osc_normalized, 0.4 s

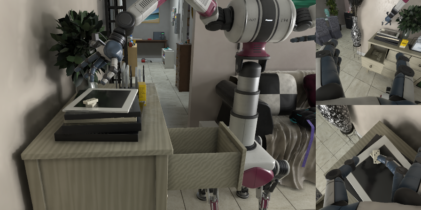R 530 -787 417, 46 -41 -79, -66 -75 0, 41, tips 0 -31 145, 23 103 129, 0 29 147, -23 102 129. L 405 68 541, 40 -90 -15, -91 -41 -2, 126, tips 0 76 145, 23 -74 147, 0 -74 147, -23 -74 147. Camera 1377 -646 601, -94 8 -32, 8 100 1

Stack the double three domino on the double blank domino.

[0.040, 0.206, 0.169, -0.038, -0.035, -0.002, 0.34, 0.000, 0.000, 0.000, 0.000, 0.000, 0.000, 0.000, 0.000, 0.000, 0.000, 0.000, 0.000, 0.000, 0.000, 0.000, 0.000, 0.000, 0.000, -1.00, 0.000, 0.000, 0.000, 0.000, 0.000, 0.000, 0.000, 0.000, 0.000, 0.000, 0.000, 0.000]
